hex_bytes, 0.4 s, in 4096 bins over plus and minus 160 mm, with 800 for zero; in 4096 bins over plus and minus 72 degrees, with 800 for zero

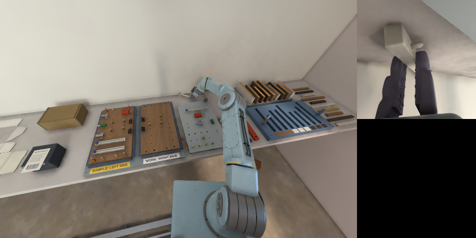R 107 651 792, -44 86 26, -41 7 -91, 12. Base. Head 2 49. Camera 656, 0 76 65, 100 0 0

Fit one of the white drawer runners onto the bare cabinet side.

78E84B71B7E87F57BDFFF800800800800800
